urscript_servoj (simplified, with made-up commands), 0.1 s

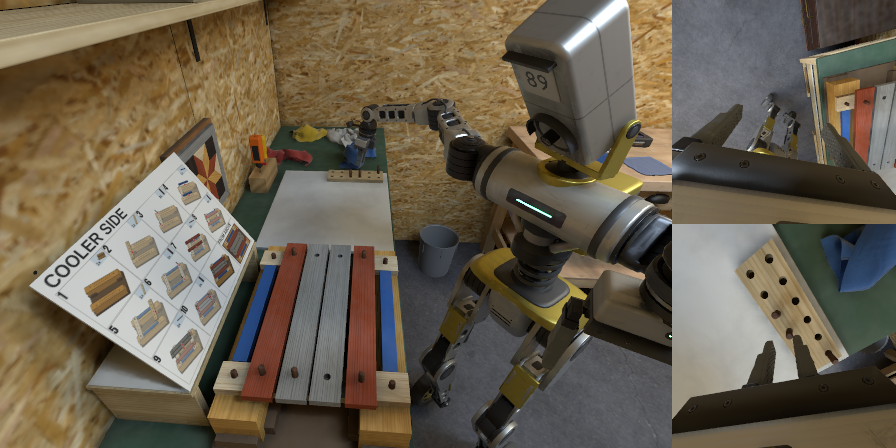R joints 86 128 -103 59 103 -68 -14, -20 -772 105, 10 -14 -99, -84 -54 -1, 26. L joints 135 53 -104 98 -60 109 -106, 387 263 389, 0 0 -100, 46 -89 0, 110. Torso joints 467. Base. Camera 729 268 737, -41 -69 -60, -85 52 -1
right: servoj([1.5047, 2.2280, -1.7922, 1.0211, 1.8004, -1.1936, -0.2456])
right: rq_move(196)
left: servoj([2.3646, 0.9217, -1.8173, 1.7090, -1.0412, 1.8975, -1.8465])
left: rq_move(0)
set_torso([0.467])
set_base([0.000, 0.000, 0.0000])

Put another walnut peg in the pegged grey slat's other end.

right: servoj([1.5198, 2.2054, -1.8044, 0.9629, 1.8030, -1.1962, -0.2744])
set_base([0.000, 0.000, 0.0002])
